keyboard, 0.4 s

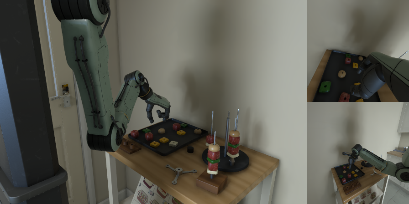R 17 474 1155, -5 98 19, 96 0 27, 27, tips 20 24 148, 20 89 150, 8 52 89, -13 48 80. Base. Camera 584, 0 32 95, 100 1 0

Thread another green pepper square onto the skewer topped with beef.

> a37 f15 w50 k2 q15 l1
